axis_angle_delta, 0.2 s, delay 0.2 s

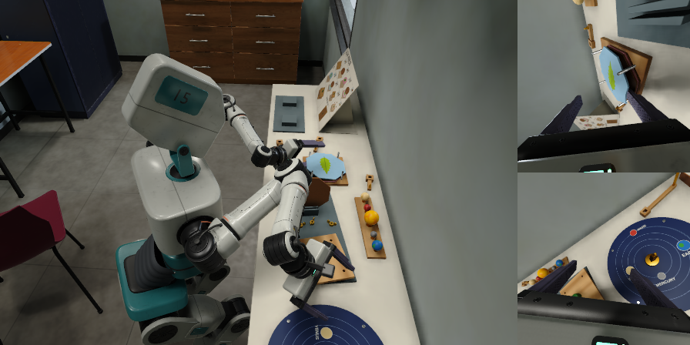R 312 -464 156, 55 -15 -82, -78 -42 -45, 128. L 592 91 93, 92 11 -37, -39 20 -90, 105. Base. Camera -63 -821 986, 31 68 -67, 91 -42 -1

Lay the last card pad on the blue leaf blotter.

left position: -0.8 0.4 0.0; rotation: -0.48 0.06 -0.88 0.1
base: 0.0 0.0 0.0
